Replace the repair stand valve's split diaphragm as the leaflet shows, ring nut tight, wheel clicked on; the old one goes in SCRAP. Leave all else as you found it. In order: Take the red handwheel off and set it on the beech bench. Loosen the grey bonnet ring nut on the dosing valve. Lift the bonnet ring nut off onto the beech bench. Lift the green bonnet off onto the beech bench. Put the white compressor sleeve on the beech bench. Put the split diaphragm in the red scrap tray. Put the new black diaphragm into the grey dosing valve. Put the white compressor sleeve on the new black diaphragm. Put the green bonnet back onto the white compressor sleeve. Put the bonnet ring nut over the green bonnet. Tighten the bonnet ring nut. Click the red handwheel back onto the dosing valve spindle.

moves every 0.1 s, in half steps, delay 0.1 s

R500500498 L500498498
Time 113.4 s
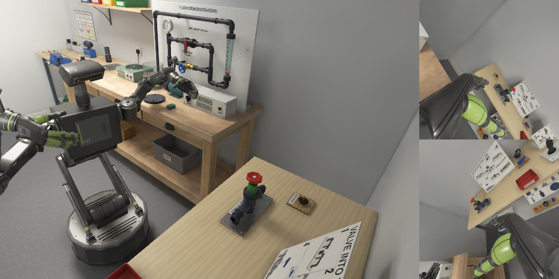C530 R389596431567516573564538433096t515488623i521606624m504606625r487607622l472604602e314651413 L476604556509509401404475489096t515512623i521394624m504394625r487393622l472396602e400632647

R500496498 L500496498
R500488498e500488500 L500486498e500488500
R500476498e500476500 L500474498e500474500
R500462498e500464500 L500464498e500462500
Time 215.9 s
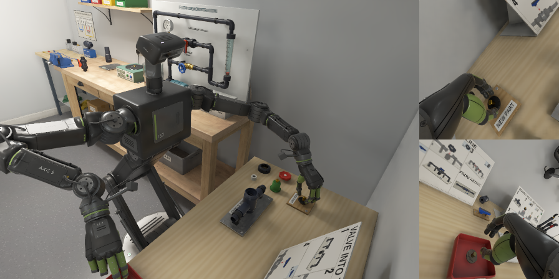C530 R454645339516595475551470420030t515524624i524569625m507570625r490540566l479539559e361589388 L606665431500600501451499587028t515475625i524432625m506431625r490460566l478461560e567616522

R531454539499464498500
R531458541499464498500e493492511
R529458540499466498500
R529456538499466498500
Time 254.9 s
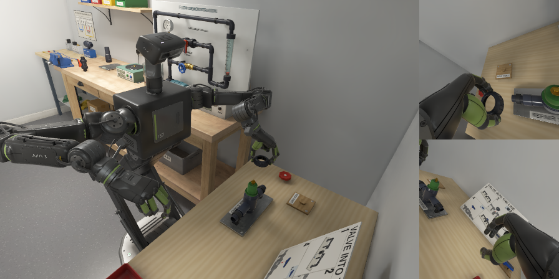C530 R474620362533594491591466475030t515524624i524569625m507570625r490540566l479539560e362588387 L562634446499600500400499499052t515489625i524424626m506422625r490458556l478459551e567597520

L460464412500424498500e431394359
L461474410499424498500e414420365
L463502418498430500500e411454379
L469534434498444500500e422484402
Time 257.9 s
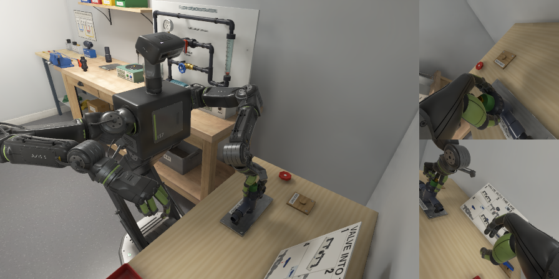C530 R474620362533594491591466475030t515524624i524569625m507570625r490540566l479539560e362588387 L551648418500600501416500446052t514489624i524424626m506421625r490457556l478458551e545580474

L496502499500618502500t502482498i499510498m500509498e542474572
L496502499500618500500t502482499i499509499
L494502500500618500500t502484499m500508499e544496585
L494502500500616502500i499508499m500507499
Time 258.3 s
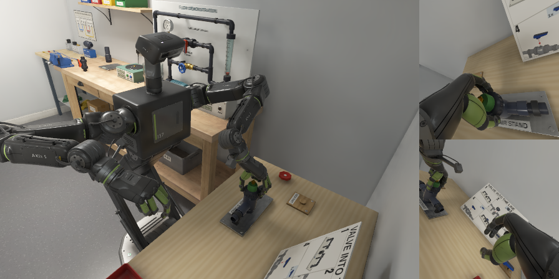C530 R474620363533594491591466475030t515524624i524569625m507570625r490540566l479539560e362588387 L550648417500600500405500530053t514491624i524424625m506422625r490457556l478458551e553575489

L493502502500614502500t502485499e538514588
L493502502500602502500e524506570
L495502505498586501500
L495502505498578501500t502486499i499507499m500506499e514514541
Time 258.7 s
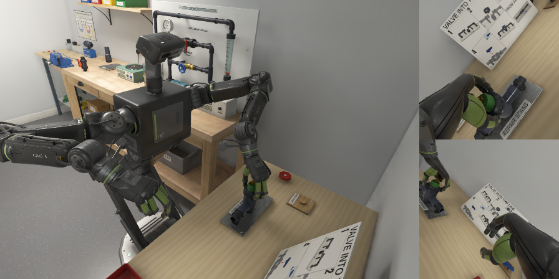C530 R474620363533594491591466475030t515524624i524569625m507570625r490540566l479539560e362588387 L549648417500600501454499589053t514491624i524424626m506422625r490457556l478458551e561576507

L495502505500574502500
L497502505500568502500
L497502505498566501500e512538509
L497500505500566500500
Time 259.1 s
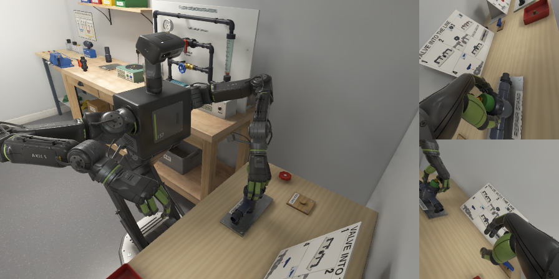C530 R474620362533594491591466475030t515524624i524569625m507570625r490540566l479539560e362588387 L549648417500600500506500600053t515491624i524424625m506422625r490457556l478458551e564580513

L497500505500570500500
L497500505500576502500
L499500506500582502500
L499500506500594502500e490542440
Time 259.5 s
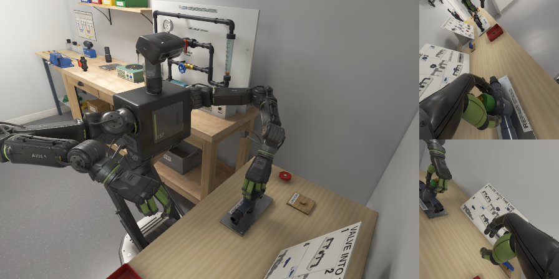C530 R474620362533594491591466475030t515524624i524569625m507570625r490540566l479539560e362588387 L549648418501600500556499583053t516491624i524424625m506422625r490457556l478458551e566592512

L500500506500608500500
L500500506500614500500
L502498507502616500500e450510386
L502498507502618500500
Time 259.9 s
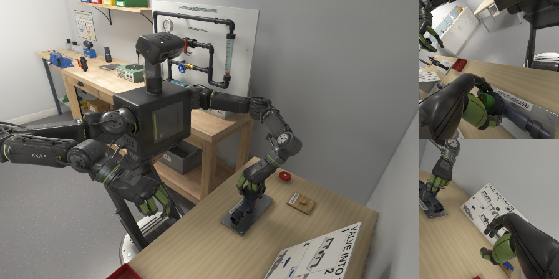C530 R474620362533594491591466475030t515524624i524569625m507570625r490540566l479539560e362588387 L549649419501600499598500518053t517491624i524424626m506422625r490457556l478458551e562599496

L503498505502604500500t498486499
L501496504502560500500
hold
hold
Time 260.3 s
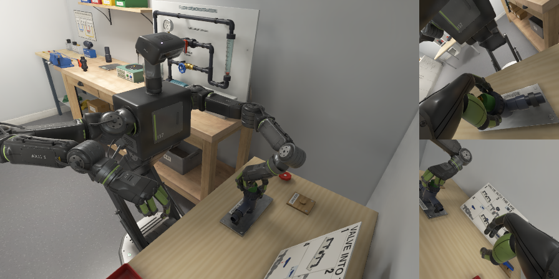C530 R474620362533594491591466475030t515524624i524569625m507570625r490540566l479539560e362588387 L549649419500600500592500460053t517491624i524424626m506422625r490457556l478458551e551600477

hold
hold
hold
hold
hold
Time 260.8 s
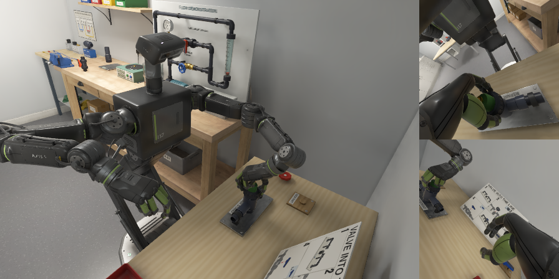C530 R474620362533594491591466475030t515524624i524569625m507570625r490540566l479539560e362588387 L549649419500600500592500460055t516492624i524423626m506421625r490457556l478458551e551600477

Lt499491499i500505499m500504499
Lt500498500i500501500m500501500
Lt500502500i500498500m500498500
Lt500503500i500496500m500496500
Lt500505500i500492500m500493500r500501501l500500501
Lt499504500i500491500m500494500r500502504l501502504
L499498504t499501500i500494500l501503504
Lt499497500r500502506l500501503
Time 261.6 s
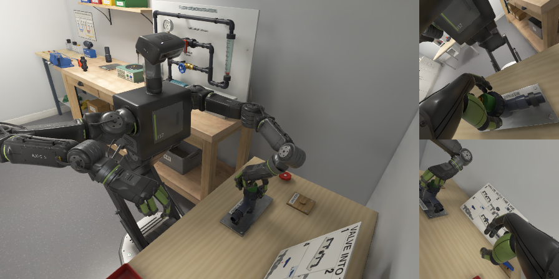C530 R474620362533594491591466475030t515524624i524569625m507570625r490540566l479539560e362588387 L549648419500600500592500460067t516496624i524415626m506415625r490458558l478459553e551599476

L499498504500488500500r500500504l501502503e506494510
L500500502500446500500r500500503l501502503
L501500502500408500500r500500502l501501503
L501500504498394500500r500500502e558498605
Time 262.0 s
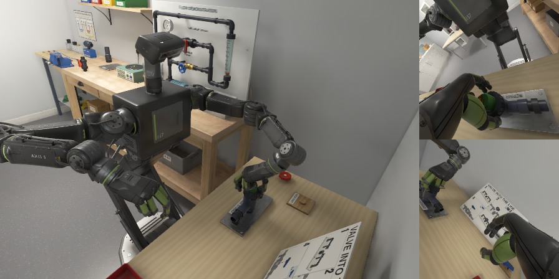C530 R474620362533594491591466475030t515524624i524569625m507570625r490540566l479539560e362588387 L549649419501600501599499485065t515494624i524413626m506414625r490459563l479462557e554599481

L499498504498390501500r500500502
L498496501498390501500r500500502l500500501e538484604
L498498500498392501500l500500501
L498496500498402501500e513456571
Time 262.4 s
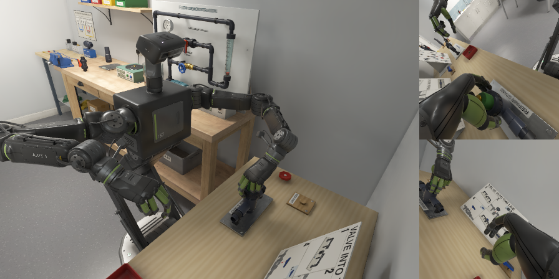C530 R474620363533594491591466475030t515524624i524569625m507570625r490540566l479539560e362588387 L549649419501600501579499561065t515493624i524413626m506414625r490459565l479462558e564598503

L500496500498410501500l500499501e501434552
L501498502498420500500
L500498502498430500500
L500498502500436502500
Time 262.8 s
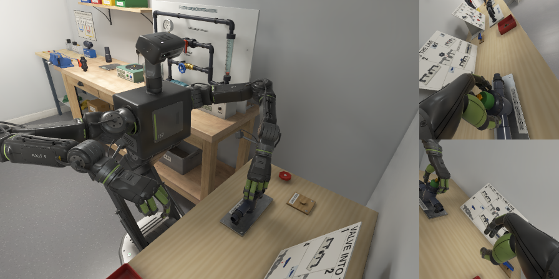C530 R474620362533594491591466475030t515524624i524569625m507570625r490540566l479539560e362588387 L549649419501600500526500597065t515493624i524413626m506414625r490459566l478461559e565585514

L500496502500438502500
L500498502500438500500e483460485
L500498502500438500500e496496484
L500498502500436500500e504522483
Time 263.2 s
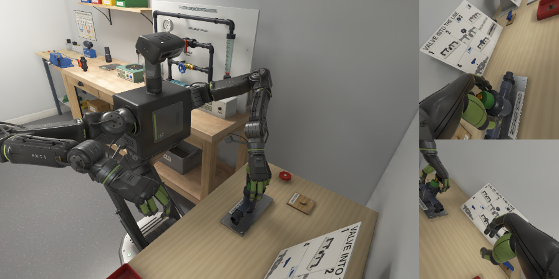C530 R474620362533594491591466475030t515524624i524569625m507570625r490540566l479539560e362588387 L549649418500600500480500598065t515493624i524413626m506414625r490459566l478461560e561574513

L502498500500422500500e502526468
L502498500500404498500
L500496500500394498500
L500494502500392498500
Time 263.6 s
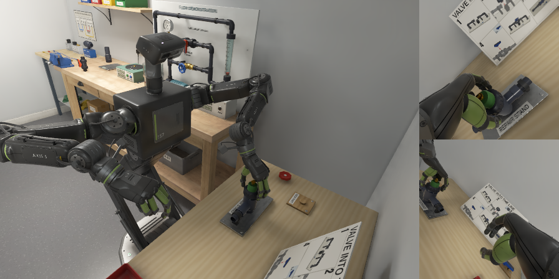C530 R474620363533594491591466475030t515524624i524569625m507570625r490540566l479539560e362588387 L550649418500600500426500568065t515493624i524413626m506414625r490459566l478461560e561577505

L499496504500392500500e457494409
L501498504500390500500
L501498504502390499500e451508415
L499498504502390500500e450512421
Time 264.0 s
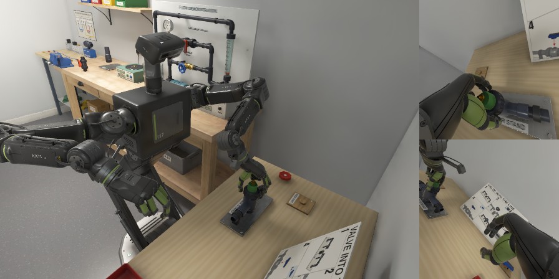C530 R474620362533594491591466475030t515524624i524569625m507570625r490540566l479539560e362588387 L550648418500600499400500493065t515493624i524413626m506414625r490459566l478461560e553577487

L498496501500390500500
L498496501500394500500
L497498503502426500500e481546462
L499498504502468500500
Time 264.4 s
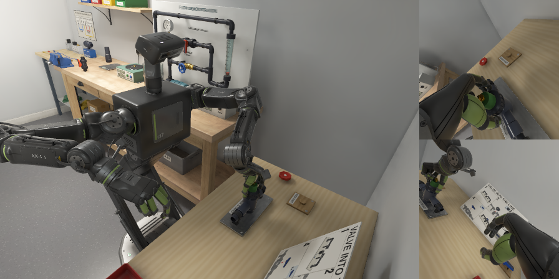C530 R474620362533594491591466475030t515524624i524569625m507570625r490540566l479539560e362588387 L549648418500600500435500424065t515493624i524413626m506414625r490459566l478461560e544582473

hold
L499498504
Lt500498500i500502500m500502500
Lt500495500i500504500m500505500
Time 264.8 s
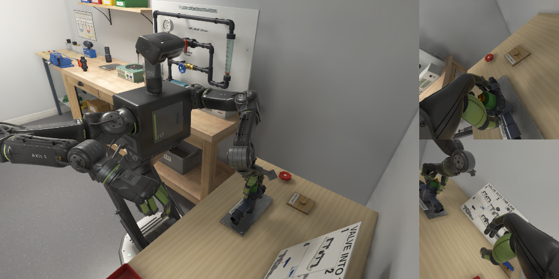C530 R474620363533594491591466475030t515524624i524569625m507570625r490540566l479539560e362588387 L549648418500600501440500420064t515493624i524413626m506414625r490459566l478461560e544585471

hold
Lt500495500i500504500m500505500
Lt500496500i500505500m500500501
Lt500501500
Lt500497500i499501500m500502500
Lt501492500i499503500m500505499r500500498l501500498
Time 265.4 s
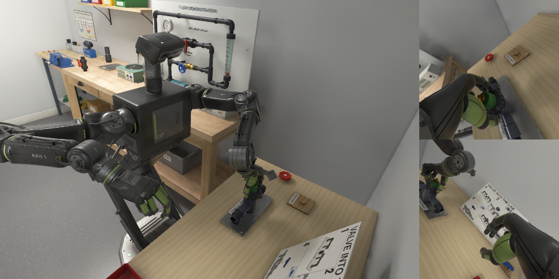C530 R474620362533594491591466475030t515524624i524569625m507570625r490540566l479539560e362588387 L549648418500600501440500420056t515489624i524418626m506418626r490459566l478461560e544585471

Lt501487499i499504499m500506498r500500497
L500498502498532500500l501500497e503476511
L501498502498576500500t501488499i500506500m500506499r500500497e513454530
L501498502500602500500i500507500m500507499r500500497l501500498
L501500502502608500500t501489499l500500498
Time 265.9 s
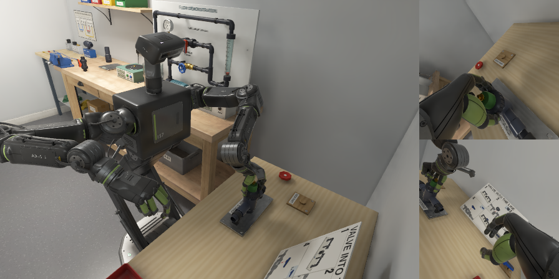C530 R474620362533594491591466475030t515524624i524569625m507570625r490540566l479539560e362588387 L549648418500600500415500447054t515487624i524418625m506419625r490460562l479461556e545580474

L501500502500608502500r500500497l500500498
L500500500500608502500
L498500500500608500500r500499497l500499498e542496581
L498500500500608500500
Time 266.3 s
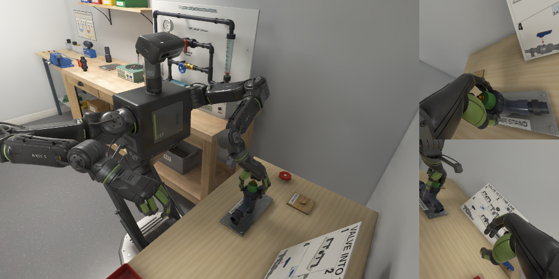C530 R474620363533594491591466475030t515524624i524569625m507570625r490540566l479539560e362588387 L550648418500600501403500526054t514487624i524419626m506419625r490460559l479461554e554576489

L498500501500606502500e536512585
L496500501500604502500r499499498l500499498
L496500501498594501500e523520564
L496500501498582501500
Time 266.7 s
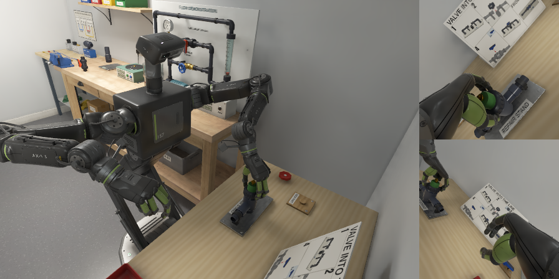C530 R474620363533594491591466475030t515524624i524569625m507570625r490540566l479539560e362588387 L550648418501600501450499586054t514488624i524419626m506419625r490458557l478459552e562578507

L496500501500574502500r500498499l500499499
L496500501500570502500
L496498501500568502500e508528508
L496498501500566500500
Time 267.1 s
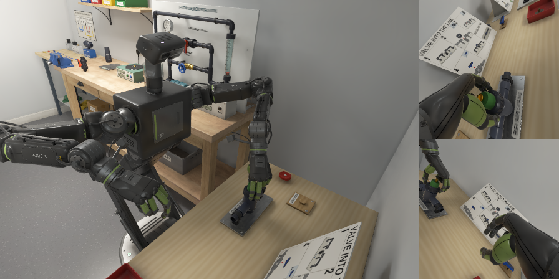C530 R474620362533594491591466475030t515524624i524569625m507570625r490540566l479539560e362588387 L550648418500600500502500600054t513488624i524419626m506420625r490457556l478458551e565583515

L496498501500568500500
L495498503500576502500e504552474
L495498503500582502500
L495498503500590500500
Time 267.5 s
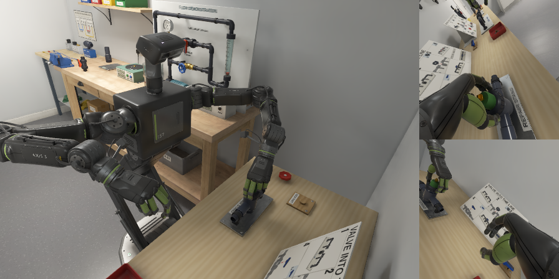C530 R474620362533594491591466475030t515524624i524569625m507570625r490540566l479539560e362588387 L550648418500600500553500585054t514489624i524420626m506420625r490457556l478458551e566592513

L495498503500602500500t502487499m500504500e480530415
L495498503502608500500
L495498503502610500500
L497496505502610500500
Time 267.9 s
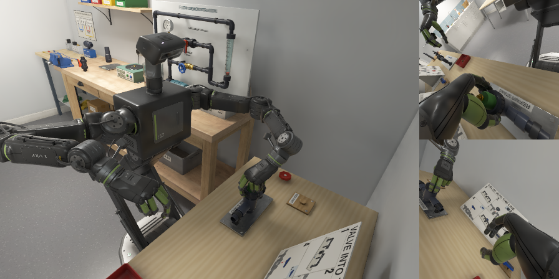C530 R474620362533594491591466475030t515524624i524569625m507570625r490540566l479539560e362588387 L550649418500600499596500526054t516489625i524420626m506420626r490457556l478458551e562599497

L497496505502610499500t499487498e431492388
L497496505502582499500
L497494505502538499500
L499494506502510500500
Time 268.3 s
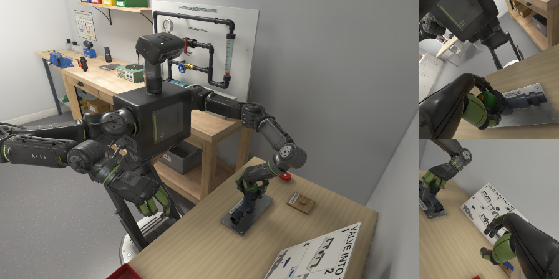C530 R474620362533594491591466475030t515524624i524569625m507570625r490540566l479539560e362588387 L549649418500600499592500462054t517489624i524419626m506421626r490457556l478458551e551599477

Lt497487499
hold
Li499504499m501504499
Lt500494500i500502500m500502500
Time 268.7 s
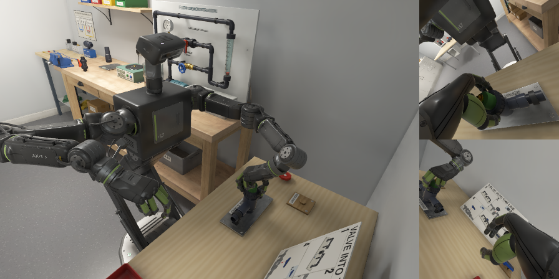C530 R474620362533594491591466475030t515524624i524569625m507570625r490540566l479539560e362588387 L549649418499600500592501460054t515489624i524420626m506420626r490457556l478458551e550600475

L497496503t501500500i500499500m500499500
Lt501502500i500497500m500498500
Lt500504500i500495500m500495500
Lt500504500m500494500r500502502l500501502
Li500497500r500501504l500501503
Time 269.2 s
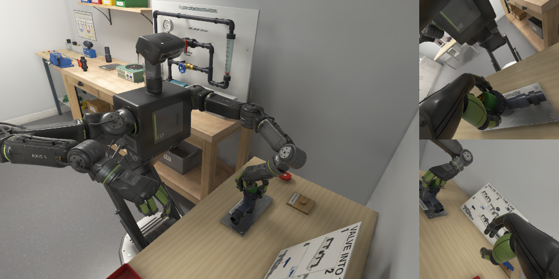C530 R474620362533594491591466475030t515524624i524569625m507570625r490540566l479539560e362588387 L549648418499600500592501460059t516492624i524417625m506418626r490457556l478458551e550599475

Lt500501500m500498499r500502507l501502506
Lt500499500r500500504l501501503
L499498504500472498500r500501502
L499500504500428498500r500500502l500500502
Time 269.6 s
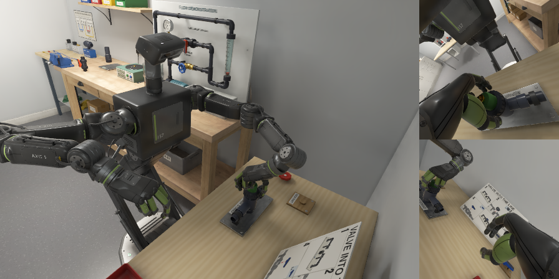C530 R474620362533594491591466475030t515524624i524569625m507570625r490540566l479539560e362589387 L549648418499600500592500460065t516494624i524414625m506414625r490459562l478460556e550599475

L501500504498400500500e562504596
L501498504498392501500r500500502
L500498502498390501500r500500502l500500502e546488604
L498500501498390501500
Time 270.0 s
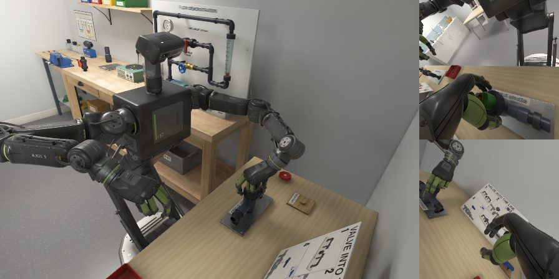C530 R474620363533594491591466475030t515524624i524569625m507570625r490540566l479539560e362588387 L549649418501600501597499523065t516493624i524414625m506414625r490459564l478460557e561600493

L498496501498396501500
L498494501498406501500r500501501l501501501e511450565
L498498501498414501500
L500498502498424501500r500501501e493432527
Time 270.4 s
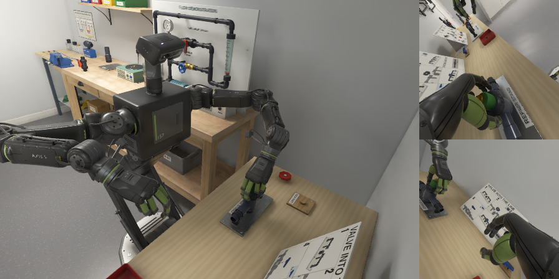C530 R474620362533594491591466475030t515524624i524569625m507570625r490540566l479539560e362589387 L549649418501600501554499584064t516493624i524414625m506414625r490459565l478460559e566593511

L499500504498432501500
L500498502500434500500
L499498504500436500500e485456488
L500498502500436500500e495492488
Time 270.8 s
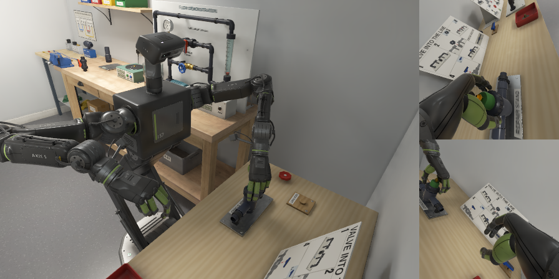C530 R474620362533594491591466475030t515524624i524569625m507570625r490540566l479539560e362588387 L549649418500600500503500600064t516493624i524414625m506414625r490460566l479461560e563579514

L500498502500434500500e504522484
L502498500500424500500e505534472
L502496500500408500500
L501498502500396500500
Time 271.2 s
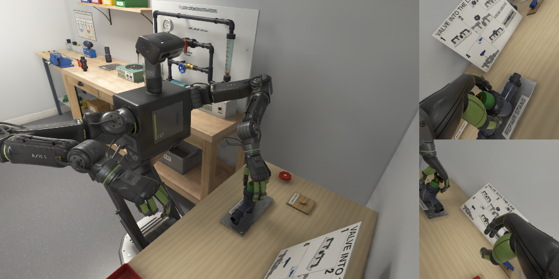C530 R474620362533594491591466475030t515524624i524569625m507570625r490540566l479539560e362588387 L549649418500600501454499589064t516493624i524414625m506414625r490460566l479461560e563581510

L500496502500392498500
L499498504500390498500e460494405
L499498504500390498500
L501498504502390499500e450500413
